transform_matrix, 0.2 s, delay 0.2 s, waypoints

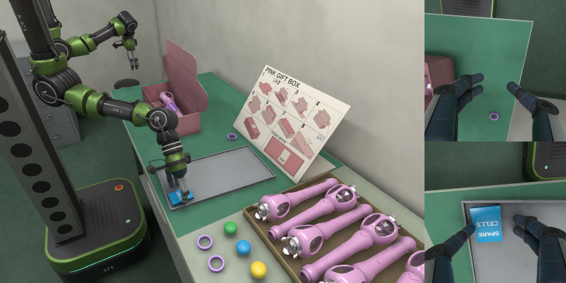R 333 -517 25, 1 -1 -100, -3 100 -1, 65, tips 0 -44 145, 12 38 146, -12 38 146. L 397 350 153, 0 -8 -100, -1 100 -8, 39, tips 0 29 146, 12 -28 147, -12 -28 147. Base. Camera 176 -1077 628, 36 73 -58, 90 -44 0
right matrix: -0.999 -0.032 0.006 0.333 -0.032 0.999 -0.011 -0.517 -0.005 -0.011 -1.000 0.025; gripper: 0.065; thumb: 0.000 -0.044 0.145; index: 0.012 0.038 0.146; middle: -0.012 0.038 0.146
left matrix: -1.000 -0.014 -0.002 0.397 -0.014 0.996 -0.084 0.350 0.003 -0.084 -0.996 0.153; gripper: 0.039; thumb: 0.000 0.029 0.146; index: 0.012 -0.028 0.147; middle: -0.012 -0.028 0.147
base: 0.000 0.000 0.000

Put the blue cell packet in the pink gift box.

right matrix: -1.000 -0.031 -0.006 0.333 -0.031 0.999 0.013 -0.519 0.005 0.013 -1.000 0.017; gripper: 0.058; thumb: 0.000 -0.037 0.145; index: 0.012 0.039 0.146
left matrix: -1.000 -0.014 -0.002 0.397 -0.014 0.997 -0.080 0.350 0.003 -0.080 -0.997 0.153; thumb: 0.000 0.028 0.145; index: 0.012 -0.028 0.146; middle: -0.012 -0.027 0.146
base: 0.000 0.001 0.001
